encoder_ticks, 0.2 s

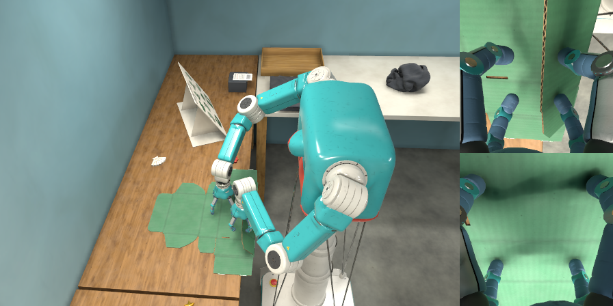R joints 59 21 -86 77 64 -68 27, 411 -75 834, 0 1 -100, 71 71 1, 116, tips 0 -65 123, 64 0 123, 0 64 123, -65 0 123. L joints 25 10 -52 100 23 -103 107, 330 55 874, 8 0 -100, -70 -71 -5, 59, tips 0 35 123, 37 0 123, 0 -37 123, -37 0 123. Torso joints 594. Base. Camera 249 984 2102, 9 -74 -67, -100 -8 -4
2715,2284,1074,2920,2779,1271,2357,116,0,-65,123,64,0,123,0,64,123,-65,0,123,2334,2163,1457,3186,2307,877,3270,59,0,35,123,37,0,123,0,-37,123,-37,0,123,594,0,0,2048

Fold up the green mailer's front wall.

2706,2270,1066,2893,2773,1282,2349,113,0,-62,124,65,0,124,0,66,124,-61,0,124,2316,2172,1438,3249,2276,854,3294,60,0,37,123,37,0,123,0,-37,123,-30,0,123,593,0,0,2048
